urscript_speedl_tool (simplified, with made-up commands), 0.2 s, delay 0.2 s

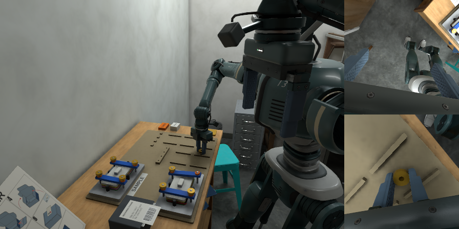R 130 629 1013, 0 100 -1, 63 -1 -77, 26. L 155 154 360, 0 100 0, -18 0 98, 110. Base. Camera 649, -1 39 92, 100 3 0

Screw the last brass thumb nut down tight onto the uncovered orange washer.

right: speedl(in_tool([-0.020, 0.016, -0.054, 0.00, 0.00, -0.35]), a=5)
right: rq_move(200)
left: speedl(in_tool([0.000, 0.000, 0.000, 0.00, 0.00, 0.00]), a=5)
left: rq_move(0)
set_base([0.000, 0.000, 0.00])
